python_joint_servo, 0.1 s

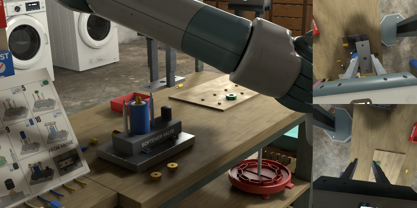R joints 117 54 -97 116 -70 96 -27, 508 -288 238, 0 0 -100, 100 -1 0, 56. L joints 118 32 -102 113 -68 84 -13, 520 120 218, 1 0 -100, -100 1 -1, 48. Torso joints 674. Base. Camera -238 949 538, 65 -69 -32, -74 -68 -4
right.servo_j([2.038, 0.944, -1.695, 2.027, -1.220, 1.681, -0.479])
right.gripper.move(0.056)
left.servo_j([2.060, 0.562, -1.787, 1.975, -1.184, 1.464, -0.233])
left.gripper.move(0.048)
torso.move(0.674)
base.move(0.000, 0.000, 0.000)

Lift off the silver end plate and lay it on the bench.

right.servo_j([2.038, 0.944, -1.695, 2.026, -1.222, 1.680, -0.479])
left.servo_j([2.036, 0.519, -1.801, 2.135, -1.224, 1.366, -0.045])
left.gripper.move(0.038)
